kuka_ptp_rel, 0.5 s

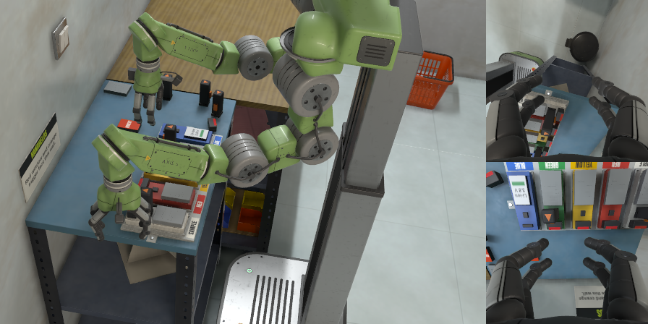R joints -26 -5 82 40 109 161 45, 481 9 191, 0 0 -100, 0 100 0, 54, tips 19 -35 146, 18 35 147, -18 35 147, -18 -34 147. L joints 30 -15 82 51 73 -162 -121, 441 410 162, 0 -1 -100, 96 27 0, 76, tips 18 46 146, 18 -46 147, -18 -46 147, -18 46 147. Torso joints 766. Base. Camera 127 1295 1226, 5 -74 -67, -99 -14 9

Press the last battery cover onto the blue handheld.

R: PTP_REL {A1 -1.64, A2 1.68, A3 -1.07, A4 -0.84, A5 -0.75, A6 0.07, A7 1.25}
R: GRIP(53.9)
L: PTP_REL {A1 1.67, A2 1.87, A3 -2.10, A4 -0.18, A5 0.31, A6 0.38, A7 -1.71}
L: GRIP(76.8)
SET_base({forward 0.5, left -97.1, turn_left -0.24})
